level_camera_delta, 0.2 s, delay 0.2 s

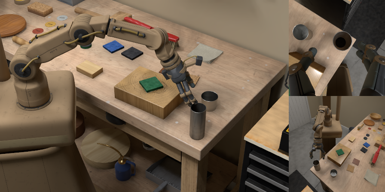R 124 939 1200, 49 87 -4, -8 0 -100, 76, tips 0 -46 122, 10 45 123, -10 44 123. Camera 1986, -2 62 78, 100 3 0

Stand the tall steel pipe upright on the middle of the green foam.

R516518482500504499501t500500500i500500500m500500500
